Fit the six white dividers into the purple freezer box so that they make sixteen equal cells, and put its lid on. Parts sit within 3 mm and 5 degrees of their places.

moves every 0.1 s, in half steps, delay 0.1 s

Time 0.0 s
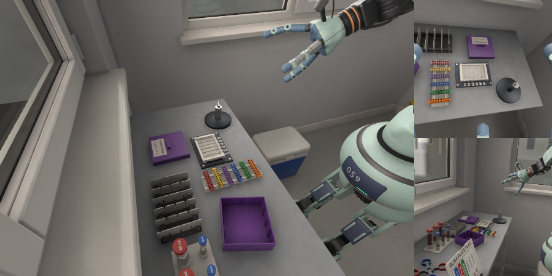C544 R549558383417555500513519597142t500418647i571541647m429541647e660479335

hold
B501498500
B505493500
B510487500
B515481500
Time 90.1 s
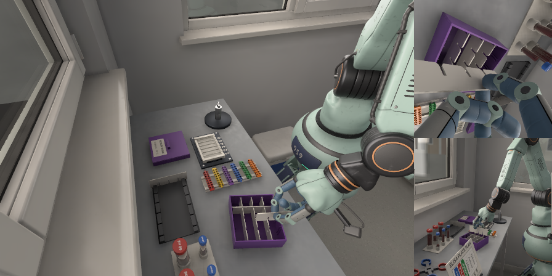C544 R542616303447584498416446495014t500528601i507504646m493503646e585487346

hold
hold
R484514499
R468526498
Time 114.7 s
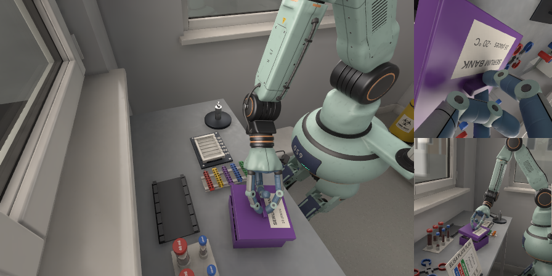C544 R534621307502569427504427431017t500529602i511502647m490503647e559494364

R501528502
R499522503
R495512504
R493504508
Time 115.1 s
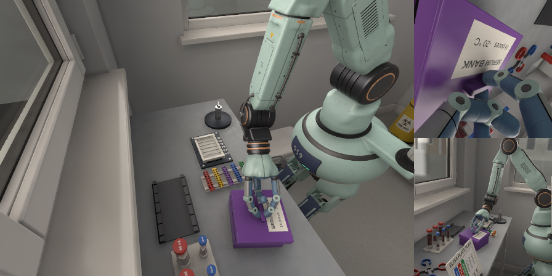C544 R534626308503569427501427431017t500529602i511502647m490503647e553499362

R489500510
R489502510499500498500
R492506506495500494500
R494510505491500491500
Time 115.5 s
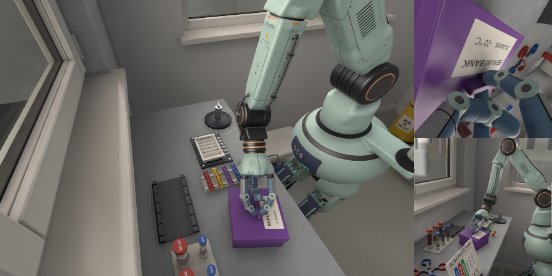C544 R532627310504568427500427432017t500529602i511502647m490503647e551500363

R495512504491500491500
R497512504492500493500
R498514501496502495500
R500518500
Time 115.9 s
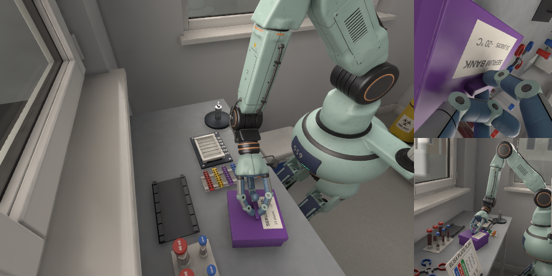C544 R531629310508563422496423437018t500528602i511503648m491504647e546505364

R502522499t500499498i495504498m501501499
R502524499i492505496m501501499
R502524499i490505495
R499522498t500499498i487501493m503495498
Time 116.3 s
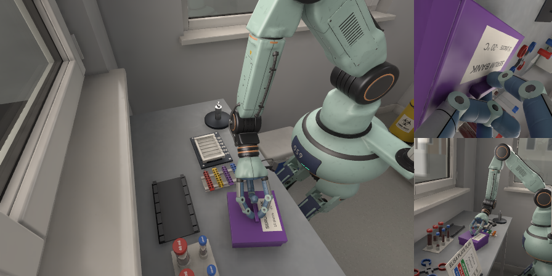C544 R532633311508562422495422437021t500528600i512508648m490510647e543508364

R501520497t500498497i484497493m504489498
R500520496t500497498i484494494m505482497
Rt500501504i496494500m502490499
Rt500501507i494489498m503484497
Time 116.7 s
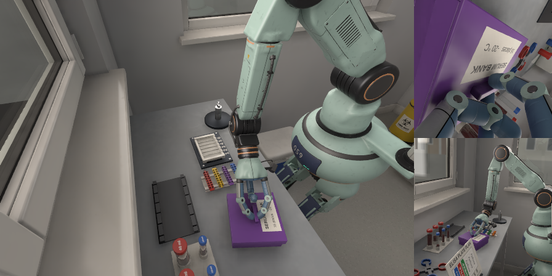C544 R532634311508562422495422438023t500527596i511510647m490512648e541510364

R499514494t500501509i492485496m504479495
R499510494i492483495m507478493
R499510494t500500499i491481493m508477492
Ri489480490m510477490
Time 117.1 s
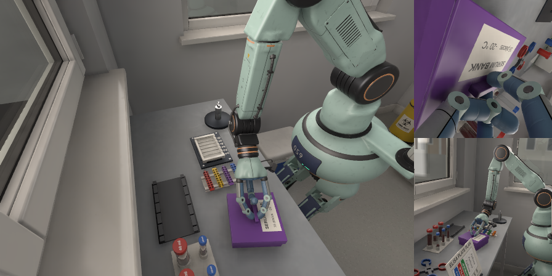C544 R531633311508561421495421438020t500528605i511506649m491509648e541509364

hold
hold
Ri510506501m490506501
Ri508506499m491506499
Ri509505499
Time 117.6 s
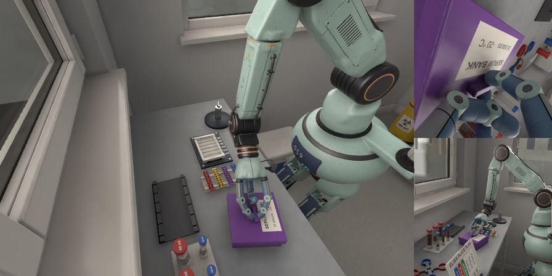C544 R531633310508561421495421439019t500528602i512504648m491507648e541509364

Ri511502499m489501499
Ri515502500m484499500
Rt500497497i516501502m478498502
Rt500495500i506500503m478496504
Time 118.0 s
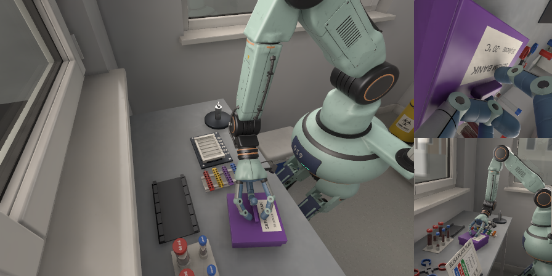C544 R531635311508562422495422437034t500528602i522511647m484515645e541510363

hold
Rt500500501i489498501m511497502
Rt500501498i490498499m513500502
Rt500501496i492499499m515502501
